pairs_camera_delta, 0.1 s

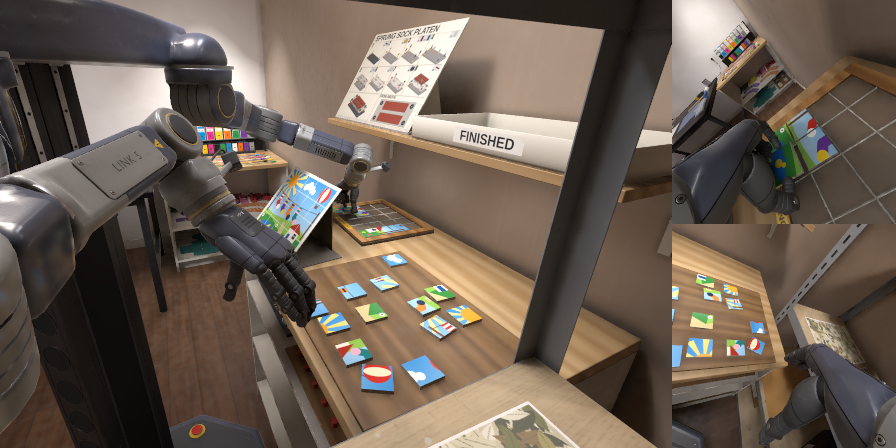R -94 105 479, -1 92 39, 97 11 -23, 96, tips 15 -12 123, 21 106 124, 4 106 125, -13 107 122, -28 104 102. L 44 -46 1209, -2 92 38, 39 36 -85, 28, tips 16 -18 107, 16 -77 108, 6 -45 64, -10 -42 58, -22 -41 53. Base. Camera 458, 1 -92 -39

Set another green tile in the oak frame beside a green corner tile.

R: position x=+0 y=+0 z=+0 rotation rx=+0.0 ry=+0.0 rz=+0.0 | L: position x=-1 y=+2 z=+5 rotation rx=+0.0 ry=-0.5 rz=-0.1 grip=-15 thumb thumb_x=+1 thumb_y=-4 thumb_z=-1 index index_x=+1 index_y=+6 index_z=-2 middle middle_x=+0 middle_y=+0 middle_z=+0 ring ring_x=+0 ring_y=+0 ring_z=+0 little little_x=+0 little_y=+0 little_z=+0 | base forward=+0 left=+0 turn_left=+0.0
